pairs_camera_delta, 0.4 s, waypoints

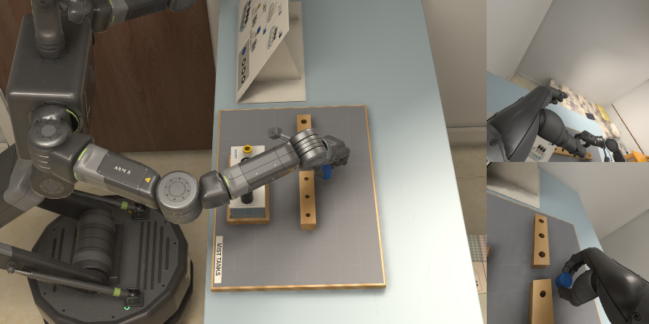R 202 16 2004, 7 63 78, 56 -67 49, 25, tips 15 25 124, 24 65 125, 6 66 125, -9 41 57, -21 40 52. L 61 -501 1980, 24 88 -42, -97 19 -14, 96, tips 15 12 123, 21 -106 124, 4 -106 125, -13 -107 122, -28 -104 102. Base. Camera 1637, -7 -63 -77

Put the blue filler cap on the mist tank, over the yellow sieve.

R: position x=-76 y=-44 z=-27 rotation rx=-0.3 ry=-3.1 rz=-3.7 grip=-15 thumb thumb_x=+0 thumb_y=+12 thumb_z=-3 index index_x=-1 index_y=-6 index_z=-2 middle middle_x=+0 middle_y=-5 middle_z=-2 ring ring_x=-1 ring_y=+1 ring_z=-1 little little_x=+0 little_y=+1 little_z=-1 | L: position x=-1 y=+0 z=+0 rotation rx=+0.1 ry=+0.0 rz=+0.0
